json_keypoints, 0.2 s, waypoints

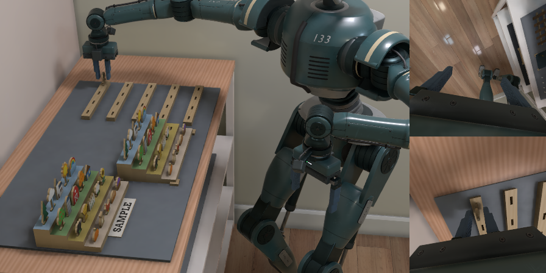R 331 -736 58, 0 0 -100, -66 75 0, 26. L 369 282 130, 0 0 -100, 0 -100 0, 110. Base. Camera 1393 1149 1129, -53 -66 -53, -77 64 -2
{"right": {"points": [331.8, -736.0, 178.4, 346.5, -753.0, 58.3, 316.0, -718.7, 58.5]}, "left": {"points": [368.9, 282.2, 250.2, 369.0, 217.2, 130.2, 368.9, 347.2, 130.2]}, "base": [0.0, 0.0, 0.000]}

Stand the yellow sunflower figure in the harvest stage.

{"right": {"points": [331.8, -736.2, 166.6, 338.1, -743.7, 46.6, 324.8, -728.7, 46.7]}, "left": {"points": [369.1, 282.2, 250.3, 369.2, 217.2, 130.4, 369.1, 347.2, 130.3]}, "base": [0.2, 0.3, 0.000]}
